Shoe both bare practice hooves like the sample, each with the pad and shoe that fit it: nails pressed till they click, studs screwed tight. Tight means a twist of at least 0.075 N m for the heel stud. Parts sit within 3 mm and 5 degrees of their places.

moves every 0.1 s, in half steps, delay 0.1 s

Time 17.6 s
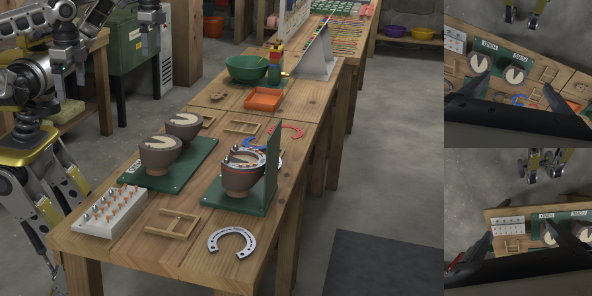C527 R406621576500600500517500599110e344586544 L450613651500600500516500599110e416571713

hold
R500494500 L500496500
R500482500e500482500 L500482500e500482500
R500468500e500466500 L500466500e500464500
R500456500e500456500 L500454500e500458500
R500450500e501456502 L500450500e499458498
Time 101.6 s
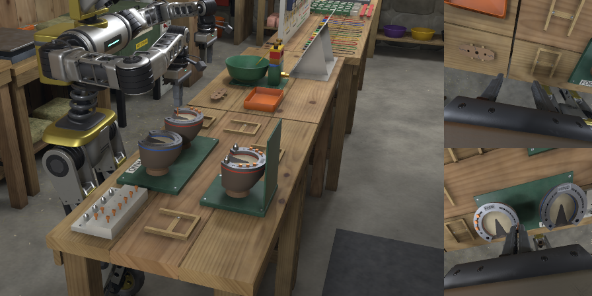C527 R473653633499600500469500405005e453605565 L491651736500600500466500406060e439612784

R501520502
R500516500
R500512500e498500496
R500510500
hold
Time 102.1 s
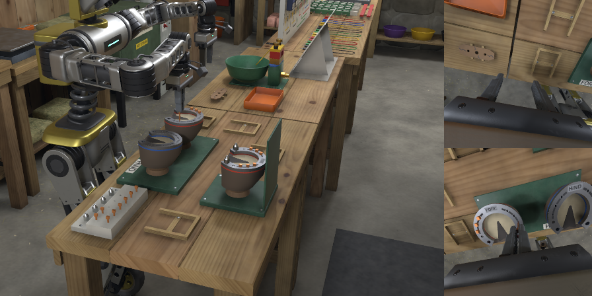C527 R473657634500600500469500405005e453607565 L491651736500600500467500406060e439612784

R499502498
hold
hold
hold
hold
R500512500
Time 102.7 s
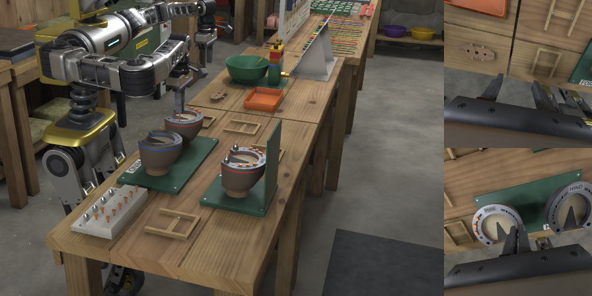C527 R473658634500600500469500405005e453607565 L491651736500600500467500406060e439612784

R500522500
R500530500
R500532500
R500528500
R500522500
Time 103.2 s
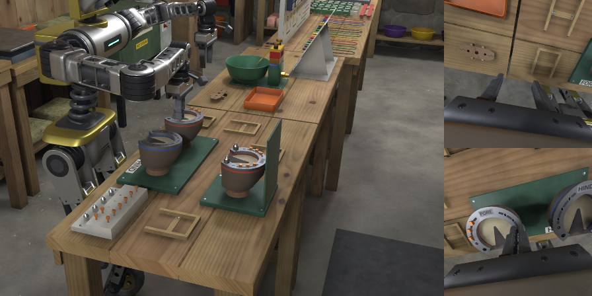C527 R473665634500600500469500405005e452611565 L491651736500600500467500406060e439612784

R500514500
R502512499
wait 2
R501506497
R501502497
R502498499
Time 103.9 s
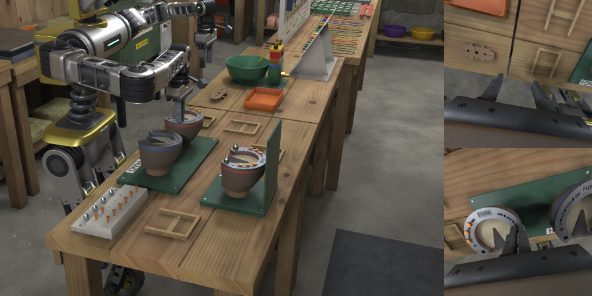C527 R473666634500600500469500405005e452611565 L491651736500600500466500406060e439612784

R502496499
hold
hold
R502494499499500498512
hold
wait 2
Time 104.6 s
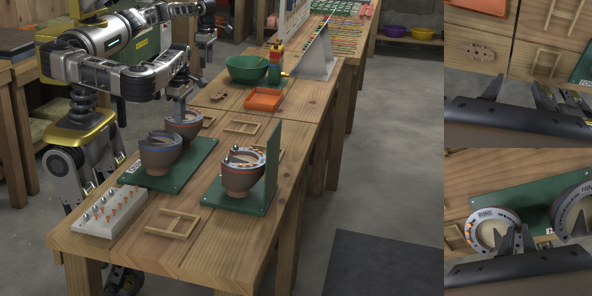C527 R473665634500600500469500405017e453611565 L491651736500600500467500406060e439612784

R498494501
R498482501
R495472489
R486468467
R475474441
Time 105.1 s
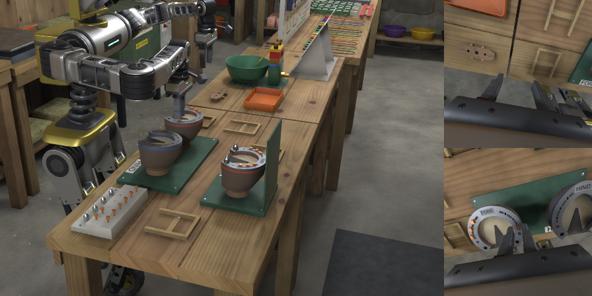C527 R473661633500600500469500405017e452609564 L491651736500600500466500406060e439612784

R464484420
R457492405
R456498401
R456504401
R456508401
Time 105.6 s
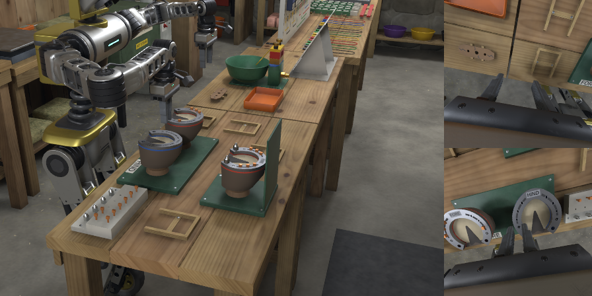C527 R462657608501600500469500405017e428608541 L491651736500600500467500406060e439612784

R457510403
R457514403
R456516401
R456518401
R457522403
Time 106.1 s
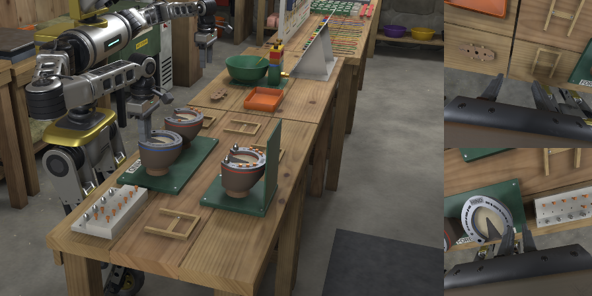C527 R449661581500600500469500405017e394610531 L491651736500600500467500406060e439612784

R457524405
R457528405
R457532405
R459538409
R461544412e441496519
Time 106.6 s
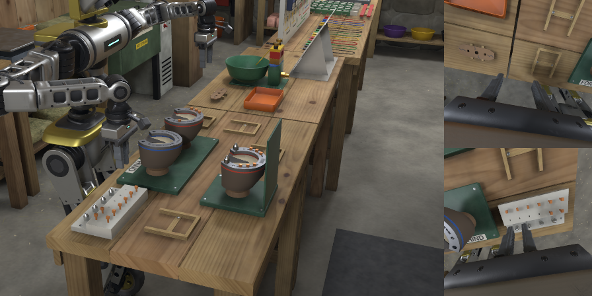C527 R438668557500600500469500405017e370608533 L491651736500600500467500406060e439612784

R465546423e458500514
R475546441e475500508
R483544460
R491540478
R495534489
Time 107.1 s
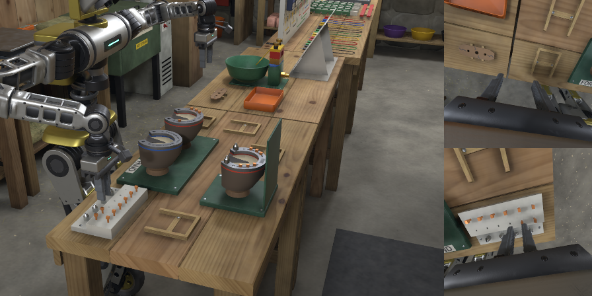C527 R430680538500600500469500405017e360607537 L491651736500600500467500406060e439612784

R498526496
R500518500
R501512502
R503506501
R500502500
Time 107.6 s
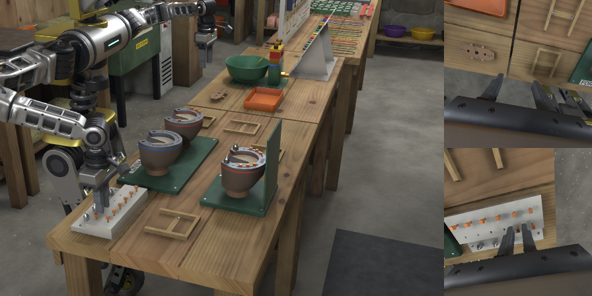C527 R429687537500600500469500405017e362607536 L491651736500600500466500406060e439612784

hold
R500500500
hold
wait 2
R500500500500500500483
hold
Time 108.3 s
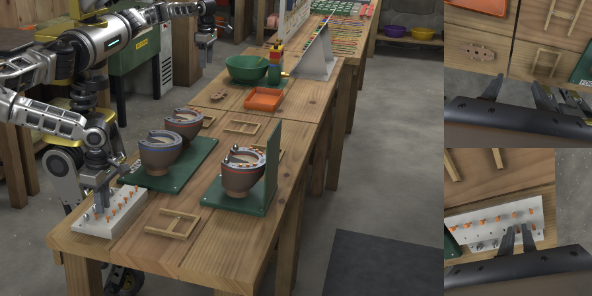C527 R429687537500600500469500405017e362607536 L491651736500600500467500406060e439612784

hold
hold
R500492500
R500480500
R500466500
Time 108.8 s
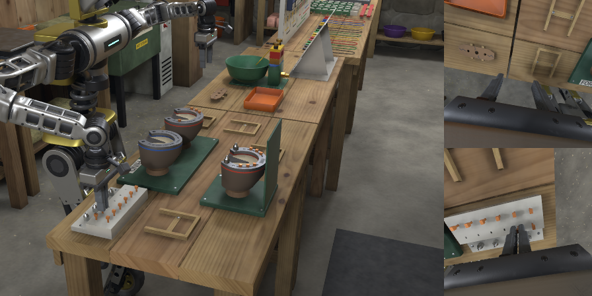C527 R429686537500600500469500405005e362607536 L491651736500600500467500406060e439612784

R500454500
R502440506
R506430515
R517430534
R530434559
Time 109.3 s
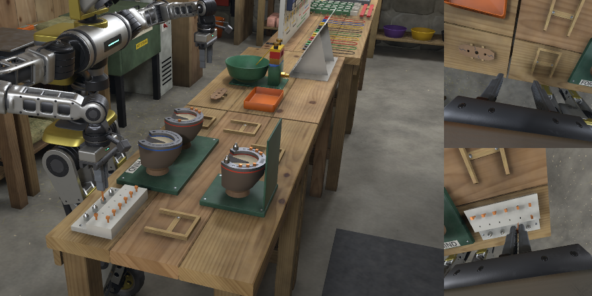C527 R431669541500600500469500405005e360606537 L491651736500600500467500406060e439612784

R540444579
R546454587
R545464592
R546470593
R549474594e607498487 Le501500502
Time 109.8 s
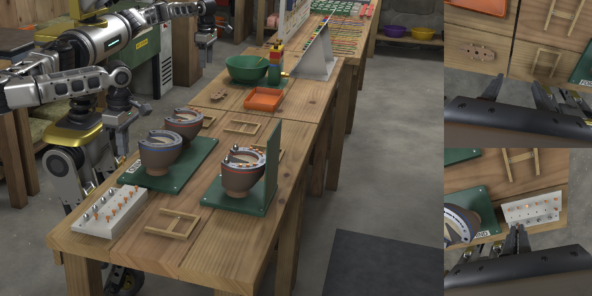C527 R443656565500600499469499405005e380608531 L491651736500600500466500406060e439612784

R550476596
R548478597
R547482595
R550484596
R550488596e619486545
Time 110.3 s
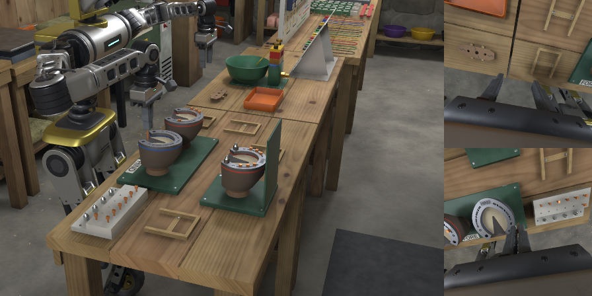C527 R457650592500600499469499405005e415606535 L491651736500600500466500406060e439612784

R548490597e609482552
R549492599
R549498599
R548502597
R545504590
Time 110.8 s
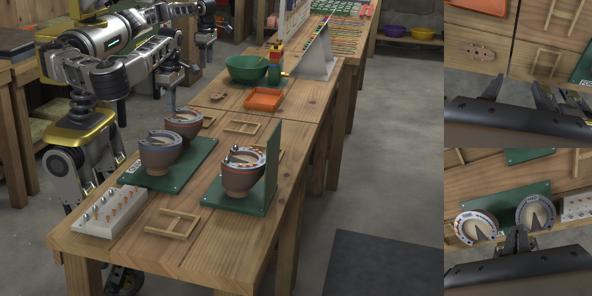C527 R471649619500600499469499405005e443603553 L491651736500600500466500406060e439612784

R539510577
R530516559
R522522541
R513522525
R505520511
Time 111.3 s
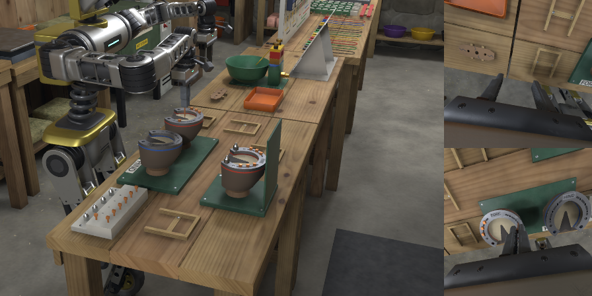C527 R478653634500600500469500405005e453605567 L491651736500600500466500406060e439612784

R501518502
R499516498
R500512500
R500508500
R500506500
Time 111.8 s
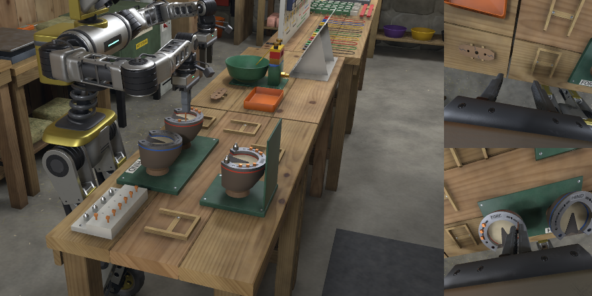C527 R478657634500600500469500405005e454607567 L491651736500600500467500406060e439612784

hold
hold
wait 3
R500510500
R500522500
R500530500
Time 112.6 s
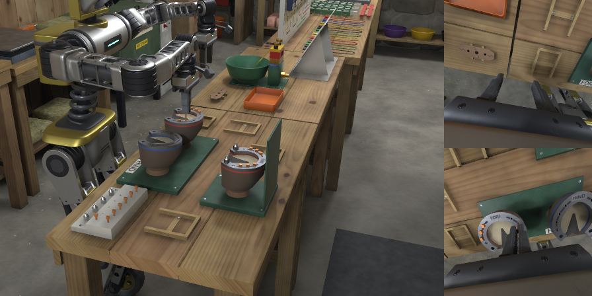C527 R478658634500600500469500405005e454607567 L491651736500600500467500406060e439612784

R500532500
R500528500
R500522500
R500514500
R502512499
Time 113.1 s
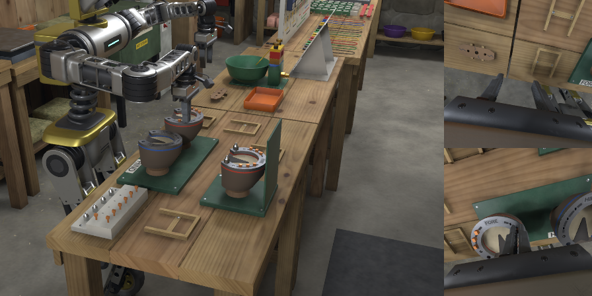C527 R478666634500600500469500405005e453611567 L491651736500600500467500406060e439612784

hold
hold
R502506499
R502500499
R502498499
R502496499
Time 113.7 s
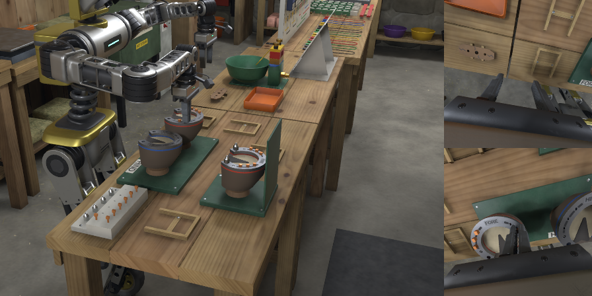C527 R478666634500600500469500405005e453611567 L491651736500600500467500406060e439612784

R502494499
hold
hold
R502494499500500500512
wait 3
R498494501
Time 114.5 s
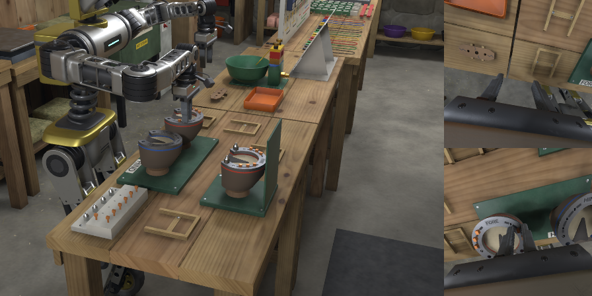C527 R478665634500600500469500405017e453611567 L491651736500600500466500406060e439612784

R498482501
R493472490
R485468469
R475472446
R463480422
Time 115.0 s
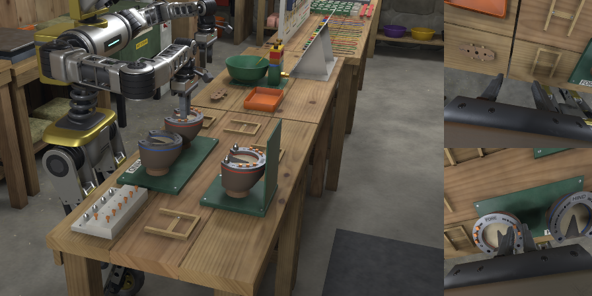C527 R476659630500600500469500405017e449608560 L491651736500600500466500406060e439612784

R454488407
R452496403e414492419
R453502405 Le500500500
R453504405
R455508404
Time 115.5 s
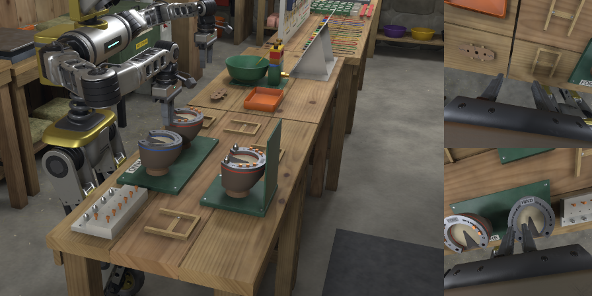C527 R465657607500600500469500405017e431606543 L491651736500600500467500406060e439612784

R453512405
R453512405
R453514405
R455516404
R455518404
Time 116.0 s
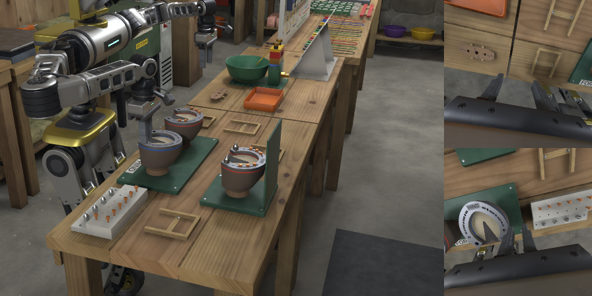C527 R450660577500600500469500405017e392609531 L491651736500600500467500406060e439612784

R454522407
R454524407
R456528408
R456532408
R458538411
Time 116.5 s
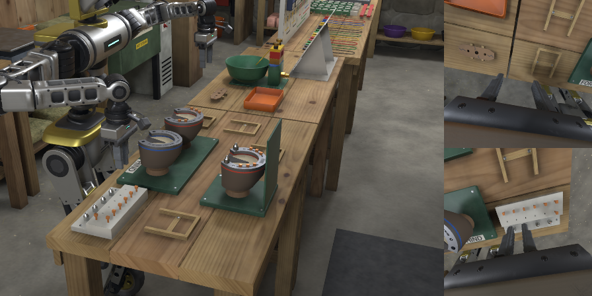C527 R438667551500600500469500405017e366608535 L491651736500600500467500406060e439612784

R458542416
R464546426e468500511
R472548445
R483544464
R489538479500502500500
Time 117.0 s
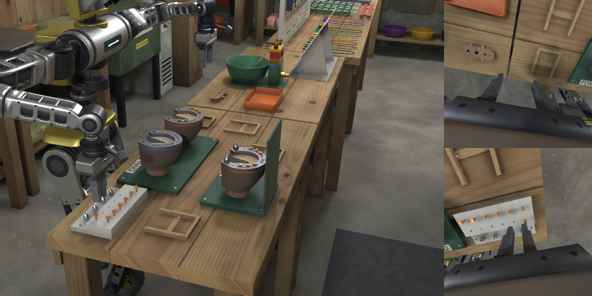C527 R428678532500600500469500405017e359607538 L491651736500600500466500406060e439612784

R496532491
R499526498
R502518499
R500512500
R500506500
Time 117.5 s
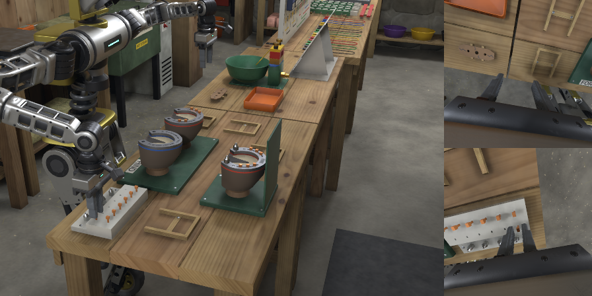C527 R427687529500600500468500405017e360607537 L491651736500600500467500406060e439612784

hold
hold
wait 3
R500500500500500500483
hold
hold
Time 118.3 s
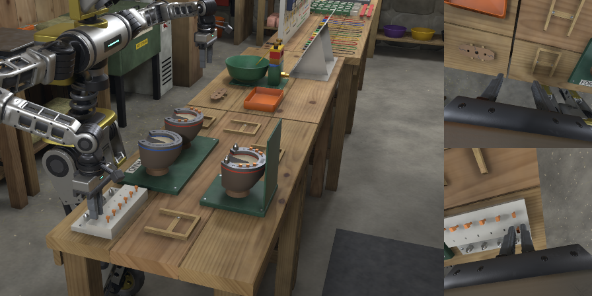C527 R427687529500600500468500405005e360607537 L491651736500600500466500406060e439612784

hold
R500494500
R500480500
R500464500
R501454502
R502442506
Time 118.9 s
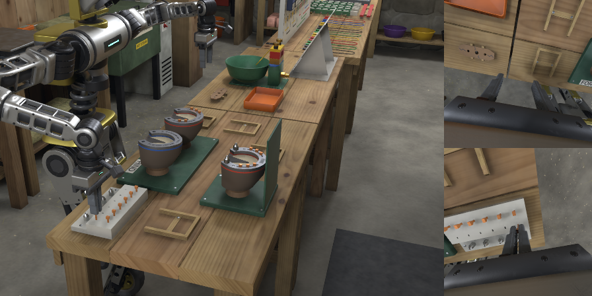C527 R427683529500600500468500405005e359606537 L491651736500600500467500406060e439612784

R507432512
R519430533
R532434560
R542444578
R544456588
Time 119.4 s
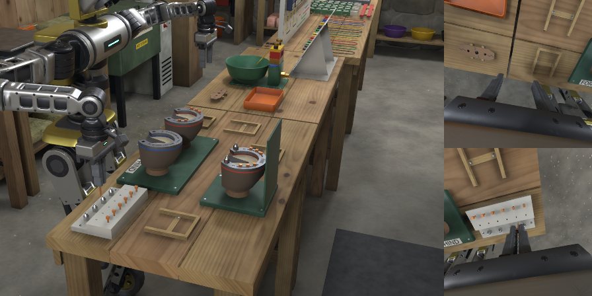C527 R431665537500600500468500405005e359606537 L491651736500600500467500406060e439612784

R547464591
R550468592
R550472592
R548476593e601498487 Le501500502
R549480594e607490496
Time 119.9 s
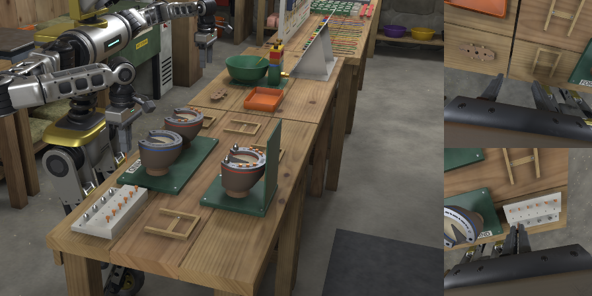C527 R446654565500600500468500405005e386608531 L491651736500600500466500406060e439612784

R550482596
R550486596
R551486595
R551488595
R550490596
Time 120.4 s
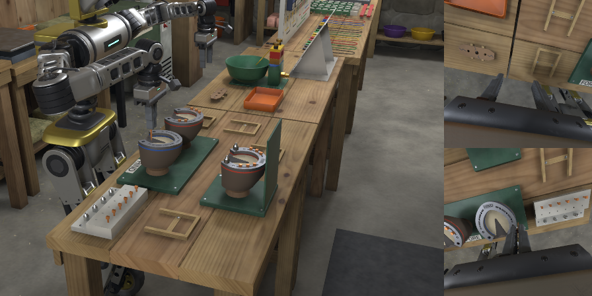C527 R458650589500600500468500405005e413606534 L491651736500600500466500406060e439612784

R550492596
R550496596e595484566
R551500595
R551502595499498498500
R546508589
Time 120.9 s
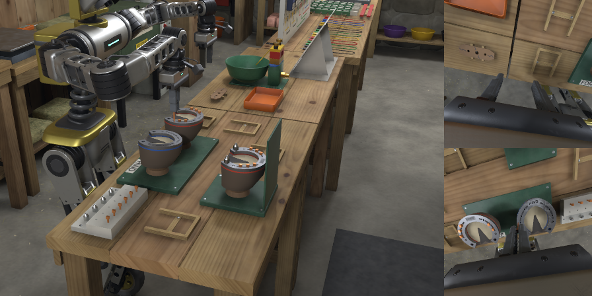C527 R472648615499600500468500405005e441603551 L491651736500600500466500406060e439612784

R539512577
R529518559502500499500
R522522541
R512522523
R506520508
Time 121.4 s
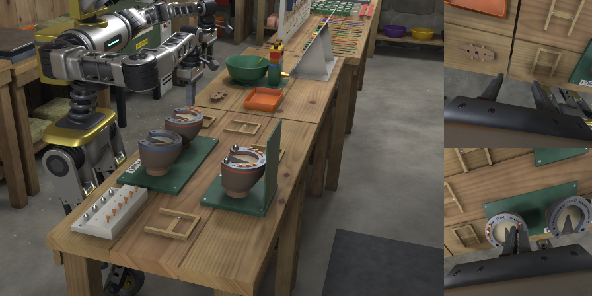C527 R482652635500600500469500405005e455604569 L491651736500600500466500406060e439612784

R503518501
R500516500
R500512500
R500510500
hold
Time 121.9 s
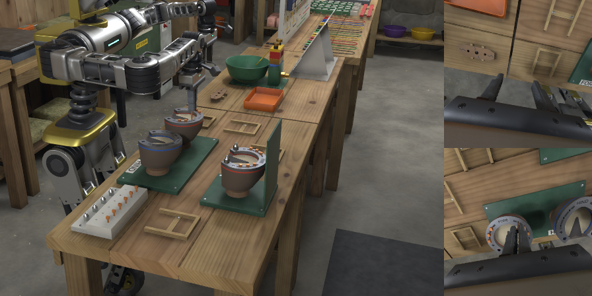C527 R483657636500600500469500405005e455606570 L491651736500600500466500406060e439612784

R500502500
hold
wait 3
R500512500
R500522500
R500530500
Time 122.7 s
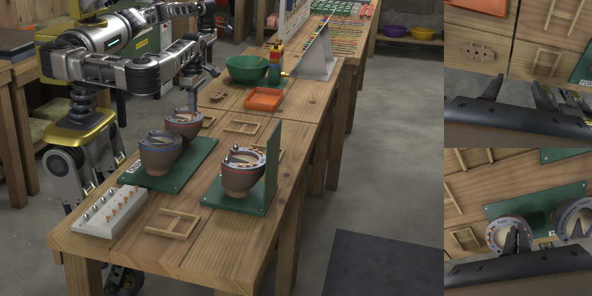C527 R483659636500600500469500405005e455607570 L491651736500600500467500406060e439612784

R500532500
R500528500
R500522500
R500514500
R502512499
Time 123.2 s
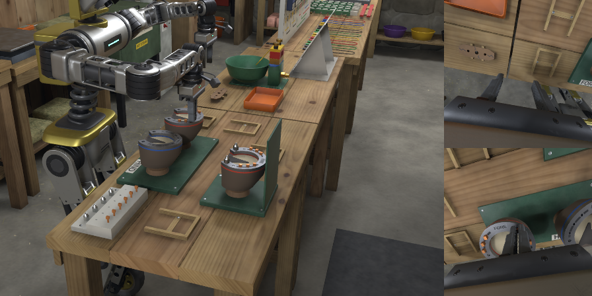C527 R483666636500600500469500405005e455611570 L491651736500600500467500406060e439612784

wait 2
R502506499
R502500499
R502498499
R502496499
R502494499
hold
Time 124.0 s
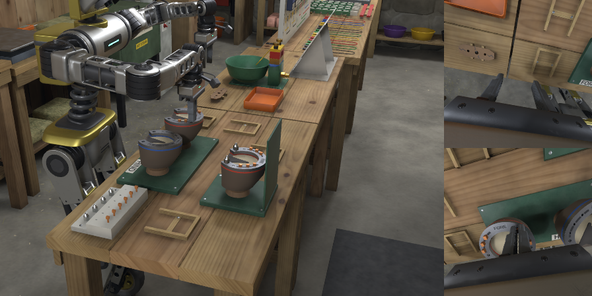C527 R483666636500600500469500405005e455611570 L491651736500600500467500406060e439612784

hold
R502494499500500500512
hold
hold
hold
R500494500
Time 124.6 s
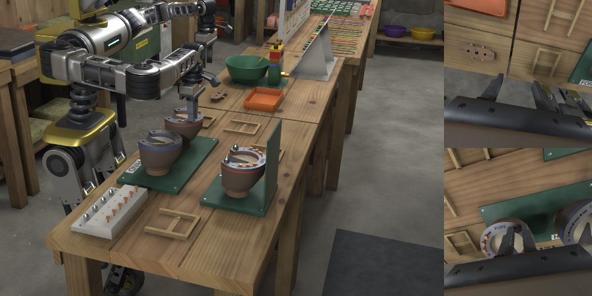C527 R483665636500600500469500405017e455611570 L491651736500600500466500406060e439612784

R500482500
R493470488
R481466467
R470468441
R460474417
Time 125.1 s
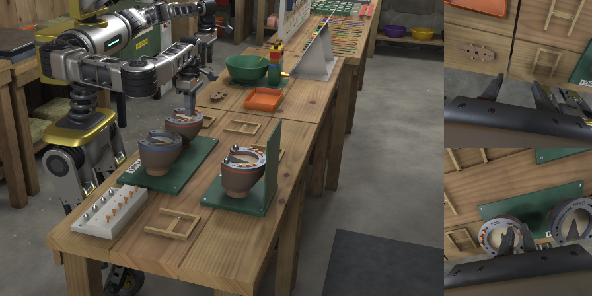C527 R479657629500600500469500405017e451607563 L491651736500600500466500406060e439612784

R453482405500500500500
R451490401
R450500402
R450506402
R451512401
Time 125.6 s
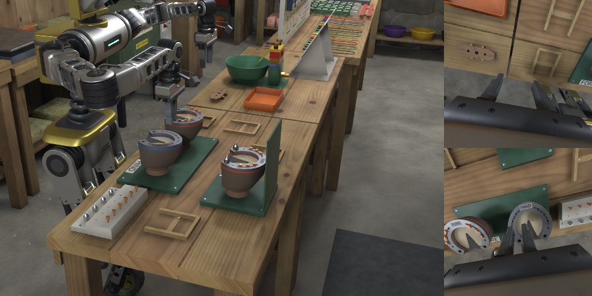C527 R466655602501600500469501405017e427608541 L491651736500600500467500406060e439612784

R452520403
R453528405
R454536407
R457550414
R463564422
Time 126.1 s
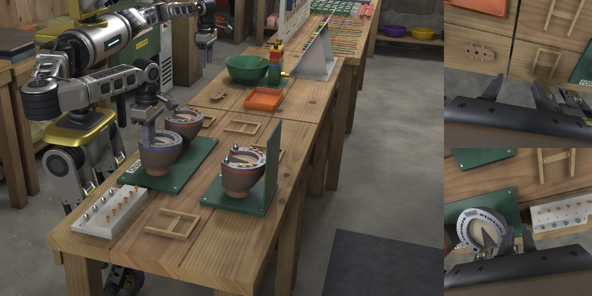C527 R453665576500600500469500405017e396611531 L491651736500600500467500406060e439612784

R471570436
R479568457
R488560477
R495550489
R498538496
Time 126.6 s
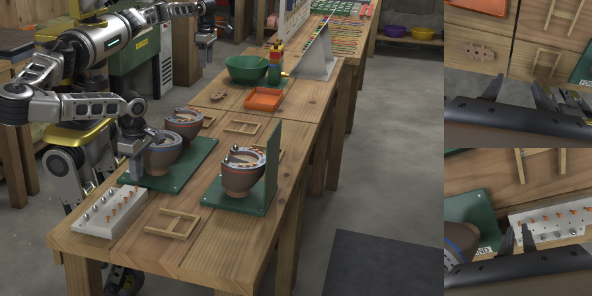C527 R448681565500600500469500405017e386612531 L491651736500600500467500406060e439612784

R500528500
R500520500
R500514500
hold
R500502500
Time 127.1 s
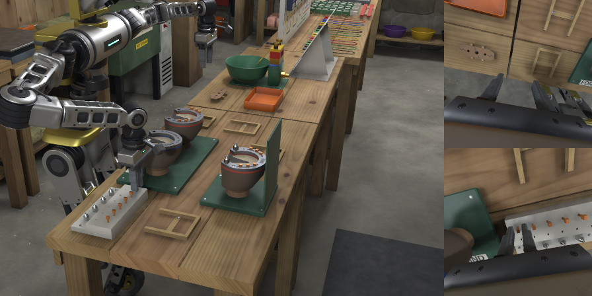C527 R448687565500600500469500405017e387614531 L491651736500600500466500406060e439612784

hold
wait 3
R500500500500500500483
hold
hold
hold
